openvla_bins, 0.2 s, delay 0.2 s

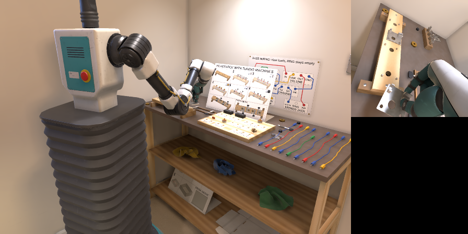R 119 -103 1438, -3 94 34, -34 -33 88, 2, tips 15 35 124, 16 59 125, 7 45 62, -10 43 56, -22 42 51. Base. Camera 510, -2 -94 -35

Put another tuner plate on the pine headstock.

109 126 146 127 102 118 0 128 128 128 128 128 128 128 128 128 128 128 128 128 128 128 128 128 128
